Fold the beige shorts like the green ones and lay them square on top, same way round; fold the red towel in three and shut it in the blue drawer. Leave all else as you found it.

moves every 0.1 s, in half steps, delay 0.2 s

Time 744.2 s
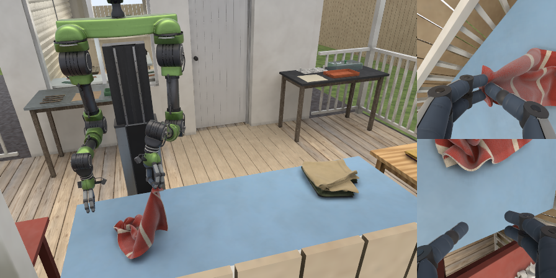C527 R353725530512587452521450416050t500466646i512533647m488532647e340662628 L437680509519573434432558544000t500506642i512493644m488493644e449664616

L507412487478516474500
L509412488478516474500
L509412488478518474500
L509412488478518474500
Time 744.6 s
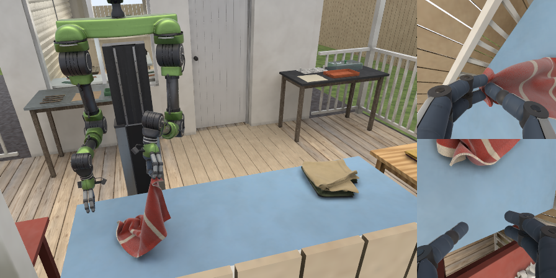C527 R353725530512587452521450416050t500466646i512533647m488532647e340662628 L438669507522563425443570542000t500506642i512493644m488494644e448664615

L510414486479516474500
L509420488481514477500
L511430488482512479500
L508444492485510484500
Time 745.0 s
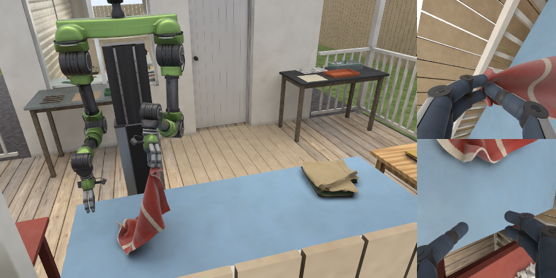C527 R353725530512587452521450416050t500466646i512533647m488532647e340662628 L440654504522549416459583538000t500506642i512493644m488494644e447664612

L508456494489508487500
L505470497492506492500
hold
hold
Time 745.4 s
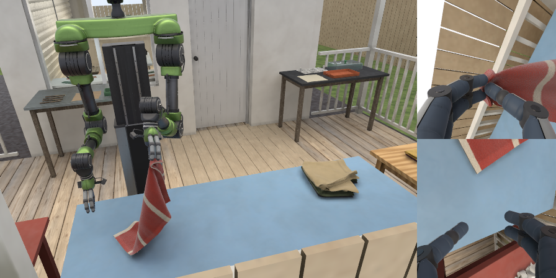C527 R353725530512587452521450416050t500466646i512533647m488532647e340662628 L441644502521540411469589533000t500506642i512493644m488494644e447663609

hold
hold
hold
hold
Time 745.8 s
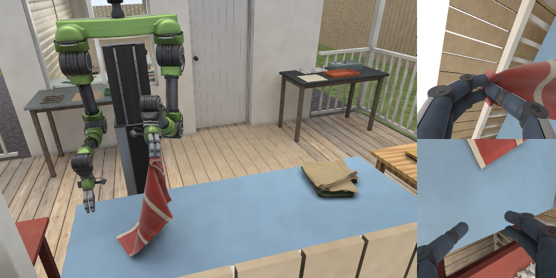C527 R353725530512587452521450416050t500466646i512533647m488532647e340662628 L441642501520538410471590531000t500506642i512493644m488494644e446663609

hold
hold
hold
hold
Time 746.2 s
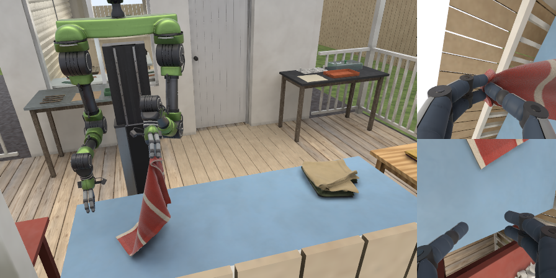C527 R353725530512587452521450416050t500466646i512533647m488532647e340662628 L441642501520538410471590531000t500506642i512493644m488494644e447663609

hold
hold
hold
hold
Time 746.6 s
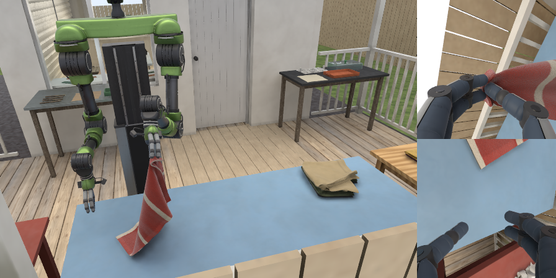C527 R353725530512587452521450416050t500466646i512533647m488532647e340662628 L441642501520538410471590531000t500506642i512493644m488494644e447663609

hold
hold
hold
hold
